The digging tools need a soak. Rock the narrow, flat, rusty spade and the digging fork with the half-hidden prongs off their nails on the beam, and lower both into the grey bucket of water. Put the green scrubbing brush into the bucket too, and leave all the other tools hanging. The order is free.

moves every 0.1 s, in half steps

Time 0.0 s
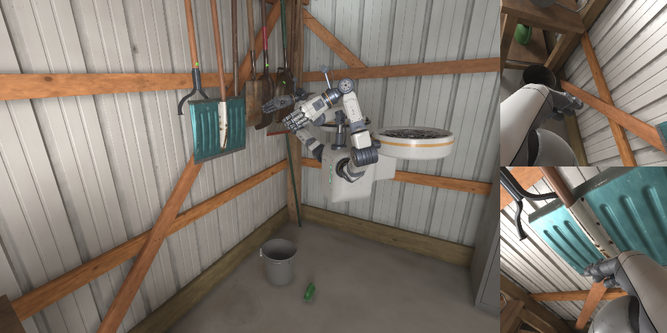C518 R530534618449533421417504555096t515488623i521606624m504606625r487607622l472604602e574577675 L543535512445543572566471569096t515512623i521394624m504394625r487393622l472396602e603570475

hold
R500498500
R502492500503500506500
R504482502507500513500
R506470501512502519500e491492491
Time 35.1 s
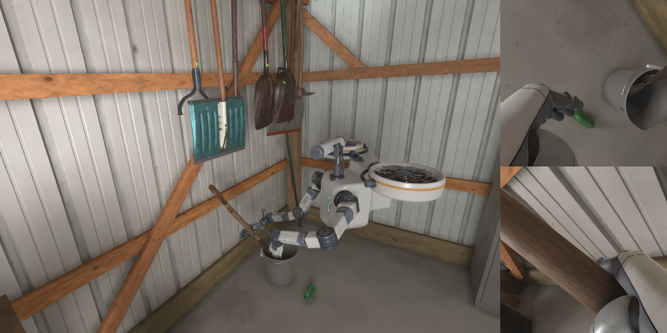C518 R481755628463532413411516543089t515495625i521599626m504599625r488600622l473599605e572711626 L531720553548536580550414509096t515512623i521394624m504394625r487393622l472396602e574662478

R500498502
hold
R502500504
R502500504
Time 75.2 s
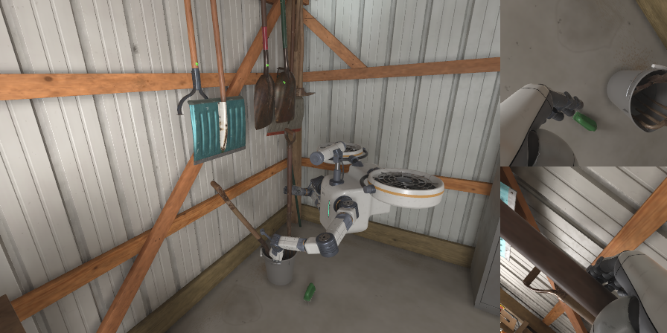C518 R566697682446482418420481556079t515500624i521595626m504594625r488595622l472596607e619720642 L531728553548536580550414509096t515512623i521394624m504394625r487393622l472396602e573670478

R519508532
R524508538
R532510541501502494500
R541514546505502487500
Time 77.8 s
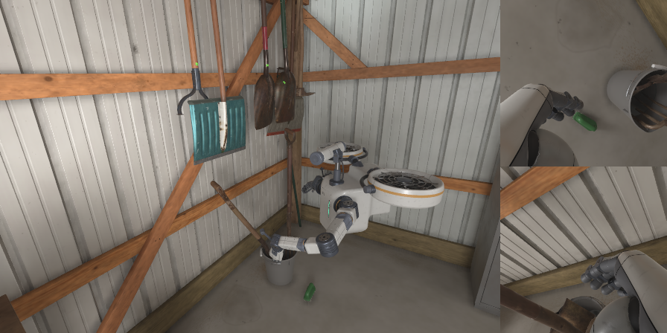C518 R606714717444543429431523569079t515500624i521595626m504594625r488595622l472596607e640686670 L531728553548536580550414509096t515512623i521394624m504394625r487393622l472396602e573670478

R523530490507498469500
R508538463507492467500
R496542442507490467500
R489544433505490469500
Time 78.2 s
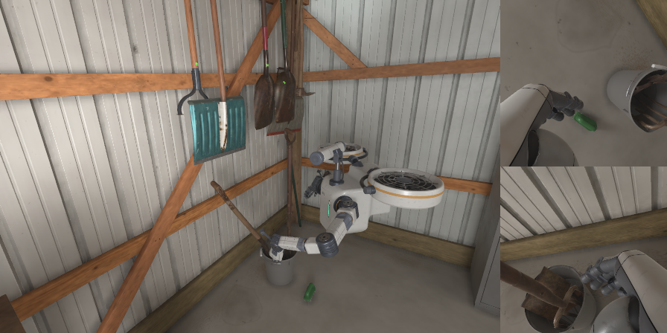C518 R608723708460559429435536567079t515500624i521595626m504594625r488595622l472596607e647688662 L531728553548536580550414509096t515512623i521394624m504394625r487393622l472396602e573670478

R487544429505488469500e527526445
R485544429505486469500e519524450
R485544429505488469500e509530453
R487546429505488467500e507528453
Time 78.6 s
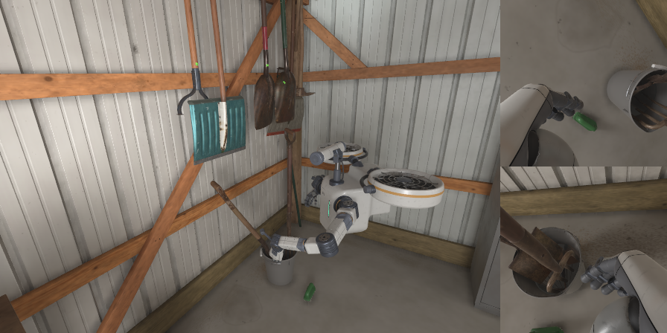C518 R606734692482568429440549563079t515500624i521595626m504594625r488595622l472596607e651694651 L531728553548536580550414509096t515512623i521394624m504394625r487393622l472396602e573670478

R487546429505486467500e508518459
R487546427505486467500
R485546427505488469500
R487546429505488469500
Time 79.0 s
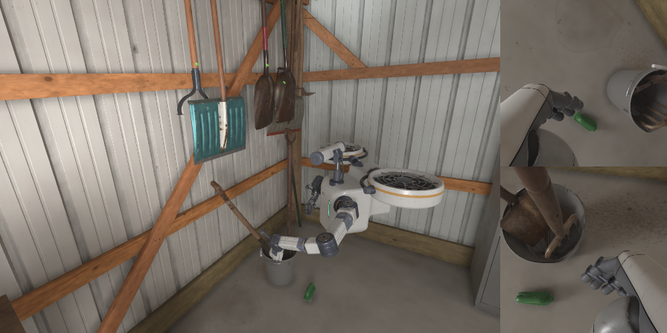C518 R604744677507573432448561559079t515500624i521595626m504594625r488595622l472596607e653697642 L531728553548536580550414509096t515512623i521394624m504394625r487393622l472396602e573670478

R487546431505488469500
R487548429505488467500
R487548427505488467500
R487548427505488467500e492510503
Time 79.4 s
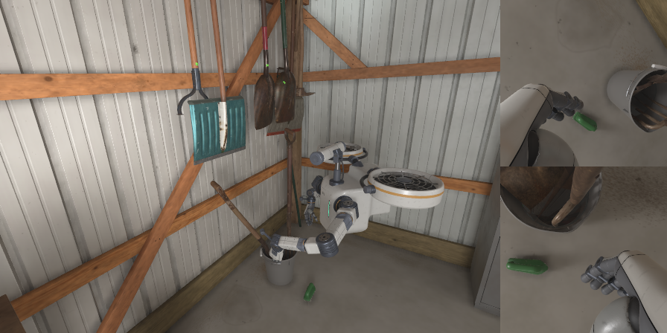C518 R603755661532570436459571558079t515500624i521595626m504594625r488595622l472596607e653699639 L531728553548536580550414509096t515512623i521394624m504394625r487393622l472396602e573670478

R487548429505488469500e487514509
R487548431505488471500e480514520
R487550433504488476500e481508530
R490556439503488486500e480510524
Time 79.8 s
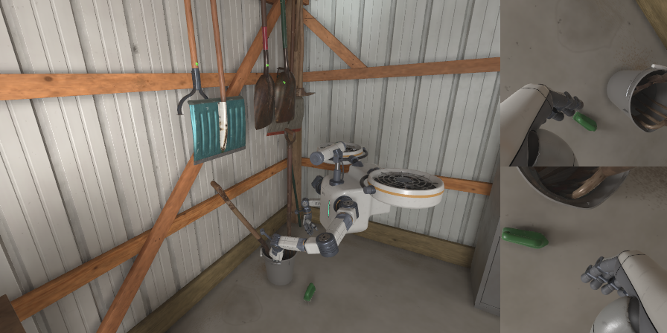C518 R601766646551564443468576557079t515500624i521595626m504594625r488595622l472596607e649702643 L531728553548536580550414509096t515512623i521394624m504394625r487393622l472396602e573669478

R489562449502490502500e491504513
R488566457502490516500e504496500
R488570465503490526500e512490495
R487572469501492532500e512486501
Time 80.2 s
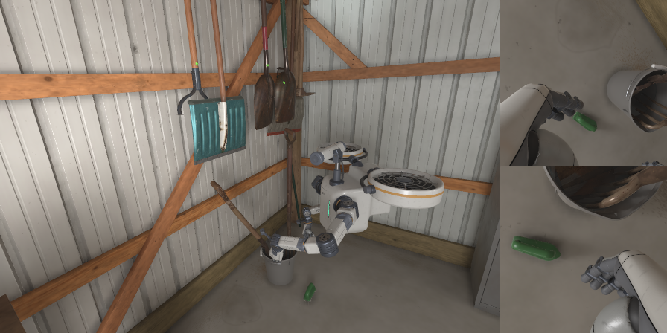C518 R598781638547572448454570555079t515500624i521595626m504594625r488595622l472596607e649702645 L531728553548536580550414509096t515512623i521394624m504394625r487393622l472396602e573670478

R487574469502492536500e510490499
R487572471502492536500e506498495
R487574469502492536500e499506492
R485572471504492536500e489512495
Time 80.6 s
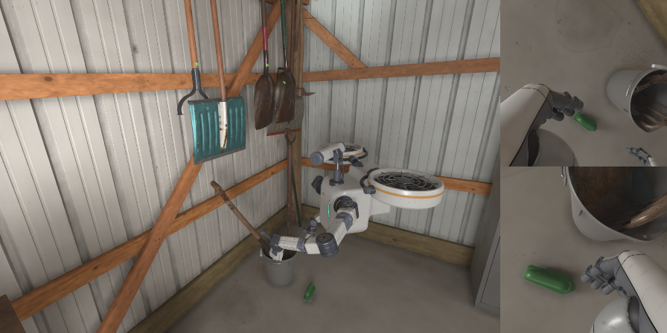C518 R595798631530582452434555552079t515500624i521595626m504594625r488595622l472596607e649701644 L531728553548536580550414509096t515512623i521394624m504394625r487393622l472396602e573670478

R487572471503492534500e483520494
R487572473501492534500
R488560477501494530500
R492548483502496524500
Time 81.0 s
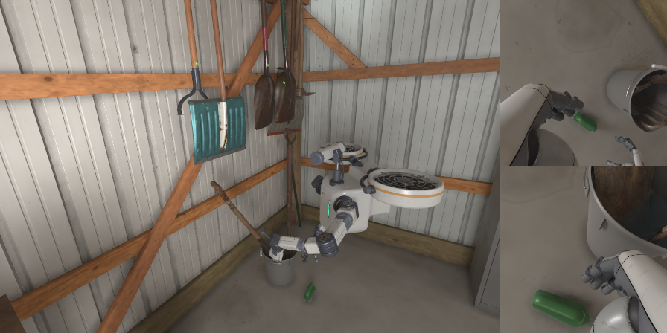C518 R592813625513588454420537548079t515500624i521595626m504594625r488595622l472596607e645707642 L531728553548536580550414509096t515512623i521394624m504394625r487393622l472396602e573670478

R495526490501498514500
hold
R498500500
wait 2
R500508500e500508500 L500508500e500508500
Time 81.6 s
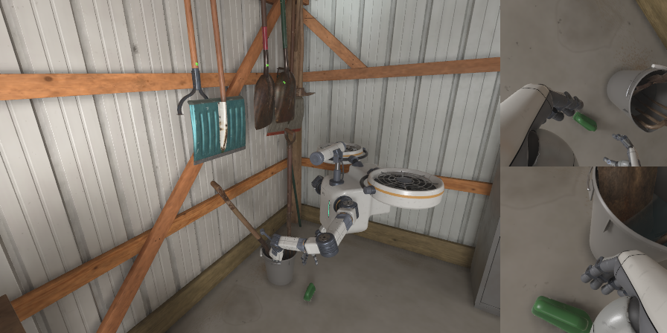C518 R591815625510588454419534547079t515500624i521595626m504594625r488595622l472596607e643709641 L531728553548536580550414509096t515512623i521394624m504394625r487393622l472396602e573670478

R500520500e500520500 L500520500e500522500
R500534500e500534500 L500534500e500534500
R500546502e498544500 L500546500e498544502
R500554502e492548501 L500554500e498548502
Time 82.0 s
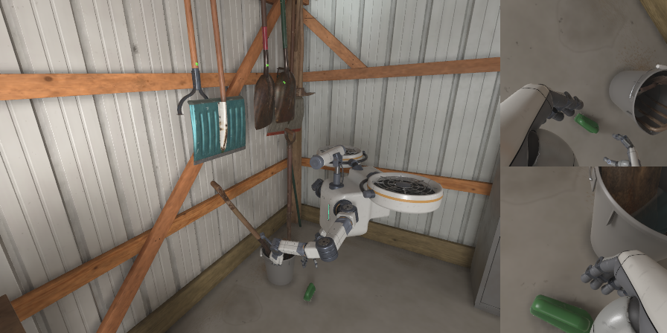C518 R591823625510588454419534547079t515500624i521595626m504594625r488595622l472596607e642716641 L531735553548536580550414509096t515512623i521394624m504394625r487393622l472396602e573677478

R500548500e494544501 L500548500e498544502
R500540500e500540500 L500540500e500540500
R500538500e504540500 L500538500e500540500
R500540500e502542498 L500540500e500542500
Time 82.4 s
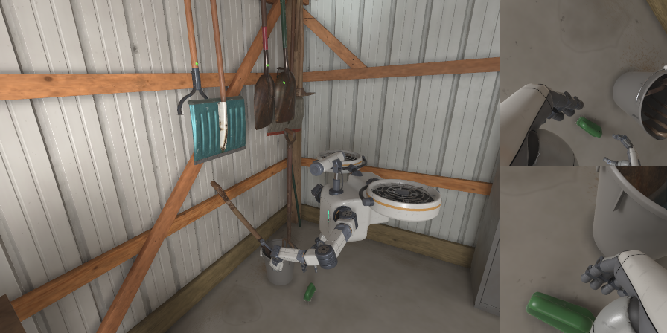C518 R591833625510588454419534547079t515500624i521595626m504594625r488595622l472596607e642725641 L531746553548536580550414509096t515512623i521394624m504394625r487393622l472396602e573686478

R500540500e502540498 L500540500e500540500
R500542500e500542500 L500542500e500542500
R500540500e500540500 L500540502e500542500
R500538500e500538500 L500538500e500538500
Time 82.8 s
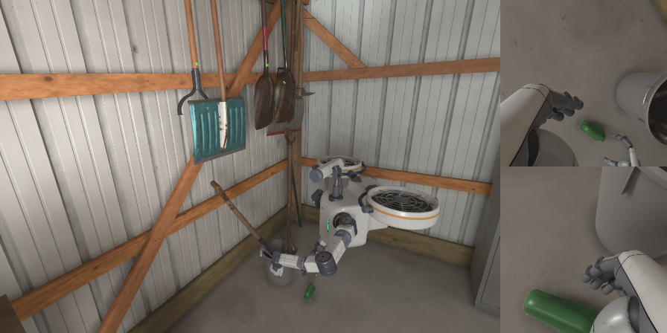C518 R591842625510588454419534547079t515500624i521595626m504594625r488595622l472596607e642735641 L531755554548536580550414509096t515512623i521394624m504394625r487393622l472396602e573695478

R500532500e504536500 L500532500e500534500
R500520500e510526499 L500520500e500526498
Re508512499
R500500500
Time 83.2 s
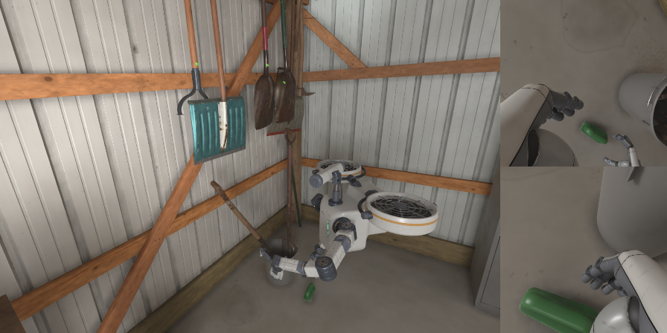C518 R591847625510588454419534547079t515500624i521595626m504594625r488595622l472596607e643740641 L531759554548536580550414509096t515512623i521394624m504394625r487393622l472396602e573701478

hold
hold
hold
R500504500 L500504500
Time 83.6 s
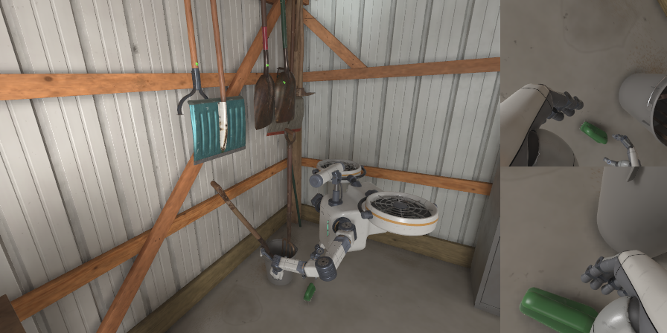C518 R591847625510588454419534547079t515500624i521595626m504594625r488595622l472596607e643740641 L531759554548536580550414509096t515512623i521394624m504394625r487393622l472396602e573701478

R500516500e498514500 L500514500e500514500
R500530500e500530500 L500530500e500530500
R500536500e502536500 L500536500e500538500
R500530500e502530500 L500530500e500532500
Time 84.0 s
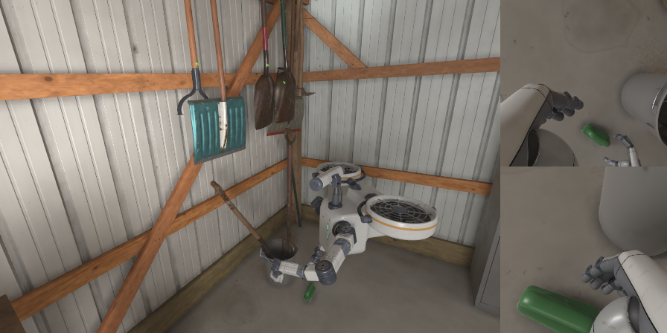C518 R591853625510588454419534547079t515500624i521595626m504594625r488595622l472596607e643745641 L531766554548536580550414509096t515512623i521394624m504394625r487393622l472396602e573706478

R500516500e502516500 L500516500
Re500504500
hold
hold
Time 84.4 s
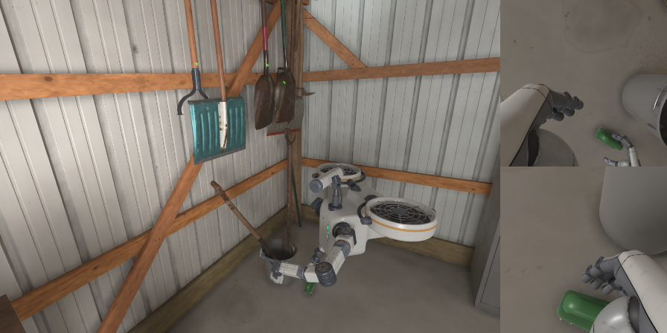C518 R591854625510588454419534547079t515500624i521595626m504594625r488595622l472596607e643747641 L531767554548536580550414509096t515512623i521394624m504394625r487393622l472396602e574708478

hold
hold
hold
R506506518500500502500t500509500i500492500m500491500r500491500l500492502
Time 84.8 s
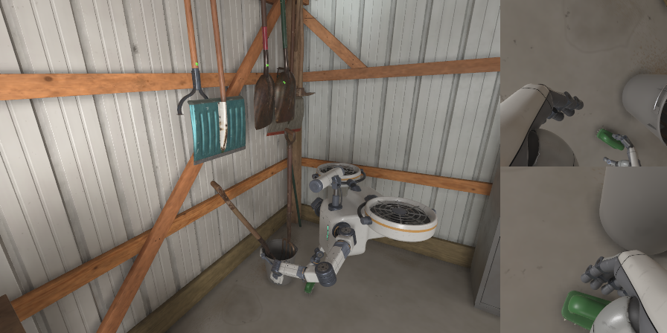C518 R591854625510588454419534547079t515500624i521594626m504594625r488595622l472595607e643747641 L531767554548536580550414509096t515512623i521394624m504394625r487393622l472396602e573708478

R510512535498500504500t500512500i500490500m500488500r500488500l500489502
R511516549497500506500t500512500i500490500m500488500r500489500
R514518557497500506500t500504500i500490500m500495500r500495500l500493500
R514518555497502506500t500503500i500497500m500495500r500495500
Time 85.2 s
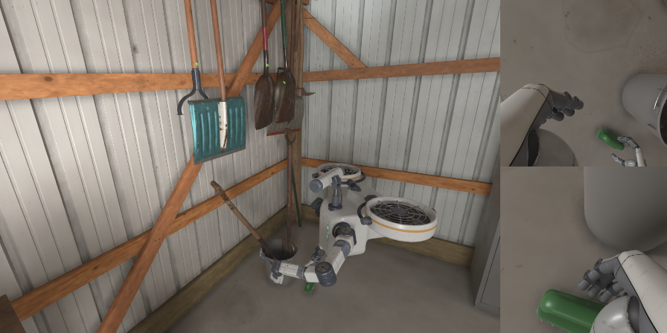C518 R594858636506588452417531547055t515512625i521581626m504582626r488582622l472583609e637747652 L531767554548536580550414509096t515512623i521394624m504394625r487393622l472396602e573708478

R513520545497502506500t500503500i500496500
R509524525
R504528504i500497500
R501532490t500509499i500494499m500497499
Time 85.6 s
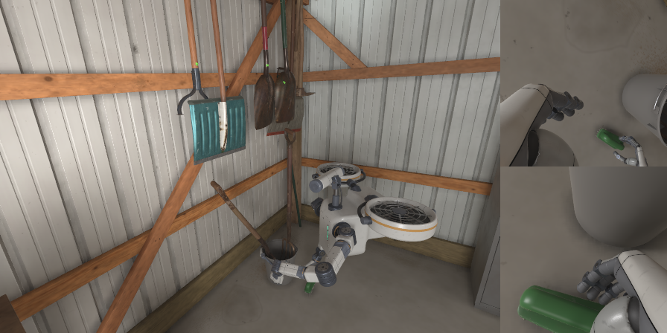C518 R595863640503587451417529547049t515515624i521578626m504578626r488579622l472581609e629749656 L531767554548536580550414509096t515512623i521394624m504394625r487393622l472396602e573708478

R500532482t500501500i500499500m499500500
R500528484i500501500
R501524488m500501500
R501514492
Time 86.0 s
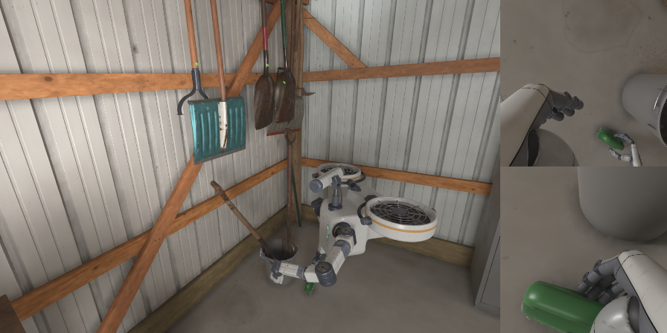C518 R594868638503587452417529547047t515516624i521578626m504578625r488577621l472581609e623755650 L531767554548536580550414509096t515512623i521394624m504394625r487393622l472396602e573708478

hold
Rr499503501
hold
Rt500505500i500494500m500495500r499497501l500493500
hold
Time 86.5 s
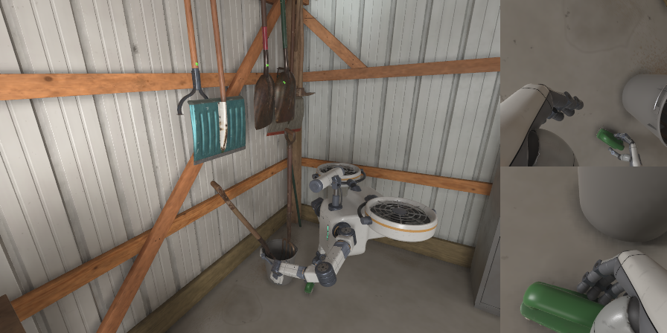C518 R594869638503588452416528547046t515516624i521577626m504577625r488576620l472580609e623755649 L531767553548536580550414509096t515512623i521394624m504394625r487393622l472396602e573708478

Rt500505500i500494500r499496501l500493500
Rt500505500i500494500m500495500r499497501l500494500
Rt500504500i500494500r499497501l500494500
Rt500504500i500494500m500495500r500497501l500495500
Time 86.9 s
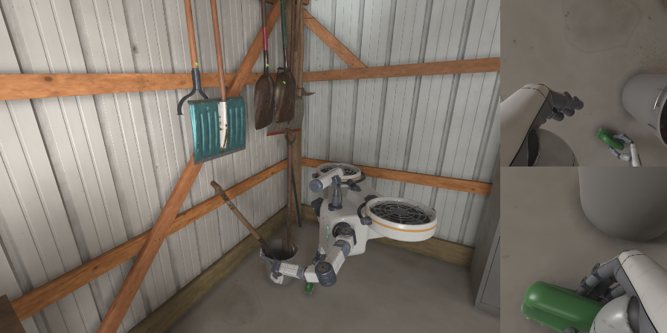C518 R595869637503588452417529547032t515523625i521569626m504570625r488569621l472571609e623755649 L531767554548536580550414509096t515512623i521394624m504394625r487393622l472396602e573708478

Rt500505500i500494500m500495500r500496501l500495500
Rt500505500i500494500m500495500r500496501l501495500
R502500498500500500500t500505500i500494500m500495500r500496500l501495500
Rt500505500i500494500m500495500r500495500l500496500
